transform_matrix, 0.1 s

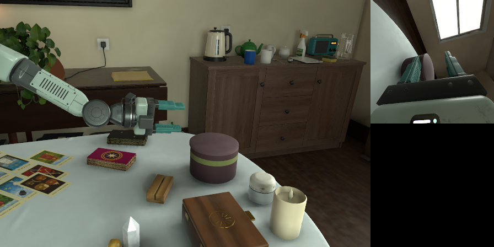R 600 246 141, 99 -8 -9, 8 -11 99, 60. Camera 371 -524 446, 29 88 -37, 95 -30 3
matrix: 0.085 0.084 0.993 0.600 0.991 -0.107 -0.076 0.246 0.100 0.991 -0.092 0.141; gripper: 0.060

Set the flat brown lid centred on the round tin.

matrix: 0.128 0.186 0.974 0.580 0.969 -0.234 -0.083 0.250 0.213 0.954 -0.210 0.164; gripper: 0.070
